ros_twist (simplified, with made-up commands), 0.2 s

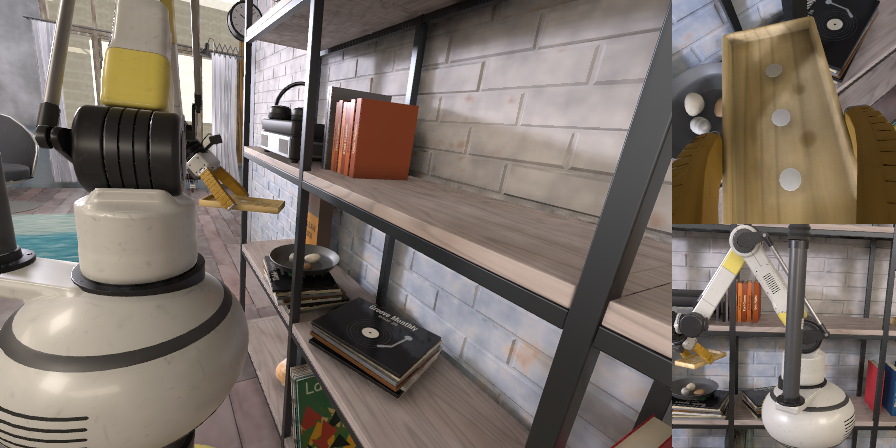R 491 23 339, 4 -71 -71, -100 -5 0, 96. Camera -421 -318 572, 96 6 -28, 9 -99 10

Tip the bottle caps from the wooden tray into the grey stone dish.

twist: {linear: {x: 0.028, y: -0.005, z: -0.024}, angular: {x: 0.01, y: 0.10, z: 0.09}}
gripper: {position: 0.086}
